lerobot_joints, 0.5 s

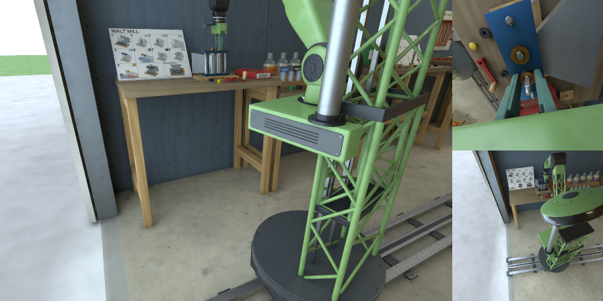R joints 14 37 93 0 49 -91, 873 -205 956, 1 0 -100, 97 -23 1, 25. Torso joints 561. Base. Camera -367 773 1018, 70 -59 -40, -64 -77 1
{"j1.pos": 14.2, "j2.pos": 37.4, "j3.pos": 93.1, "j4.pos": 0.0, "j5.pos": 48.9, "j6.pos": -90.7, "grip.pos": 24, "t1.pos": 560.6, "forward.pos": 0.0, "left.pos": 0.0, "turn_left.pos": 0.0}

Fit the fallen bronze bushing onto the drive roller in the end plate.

{"j1.pos": 14.2, "j2.pos": 37.5, "j3.pos": 93.0, "j4.pos": -0.3, "j5.pos": 49.4, "j6.pos": -90.5, "grip.pos": 34, "t1.pos": 560.2, "forward.pos": 0.1, "left.pos": 0.2, "turn_left.pos": 0.0}
